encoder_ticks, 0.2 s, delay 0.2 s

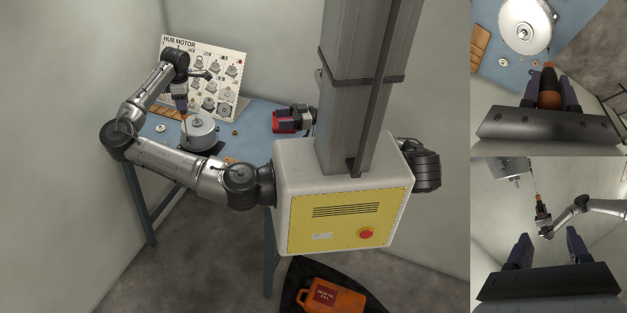R joints 47 27 -56 111 110 -33 -48, 452 63 1008, -3 100 0, -100 -3 0, 56. L joints 98 65 -82 100 96 -105 124, 498 402 1075, 0 0 -100, -100 3 0, 29. Torso joints 271. Base. Camera -668 272 1922, 72 -3 -69, -8 -100 -4
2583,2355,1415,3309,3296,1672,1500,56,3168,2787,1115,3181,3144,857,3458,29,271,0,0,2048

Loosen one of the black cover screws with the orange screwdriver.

2582,2355,1415,3308,3297,1672,1497,56,3154,2791,1133,3184,3141,851,2814,23,272,0,0,2048
